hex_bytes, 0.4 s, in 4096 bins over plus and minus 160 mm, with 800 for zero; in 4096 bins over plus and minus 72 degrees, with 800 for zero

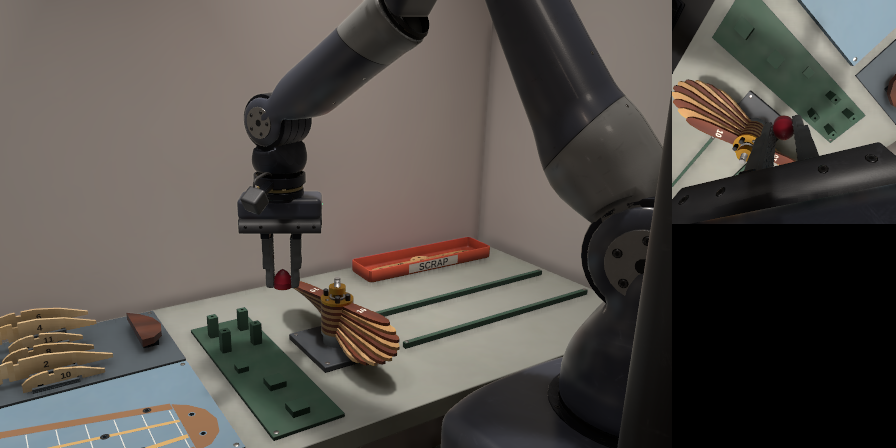R -76 344 835, 0 100 1, -100 0 1, 24. Base. Camera 476, 0 30 95, 100 0 0

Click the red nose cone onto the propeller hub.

64A4E37CB800800800DF6800800800
